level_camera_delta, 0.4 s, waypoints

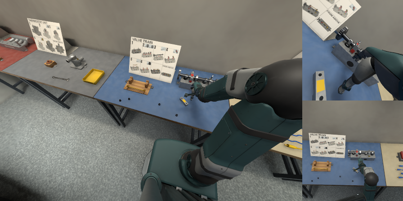R 310 599 464, 7 97 23, 25 -24 94, 96, tips 15 -11 124, 21 104 125, 4 104 125. Base. Camera 680, 0 84 54, 100 0 0

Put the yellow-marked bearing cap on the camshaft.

R496548497496500501500t500499500i500500500m500500500 B500500500
